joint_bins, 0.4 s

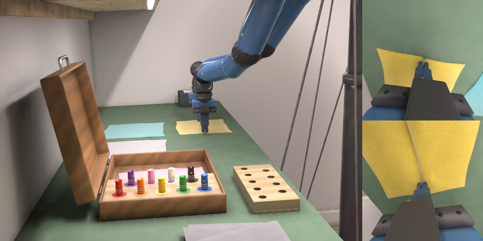R joints 5 27 51 0 -78 -124, 581 -260 14, 1 0 -100, 87 49 0, 2. L joints -37 28 50 0 -78 157, 482 -86 14, 0 0 -100, 87 50 0, 2. Torso joints 800. Base. Camera -232 1513 449, 45 -87 -22, -89 -45 -4

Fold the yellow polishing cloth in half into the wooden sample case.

128 121 152 128 111 128 5 128 122 150 128 113 128 0 128 128 128 128
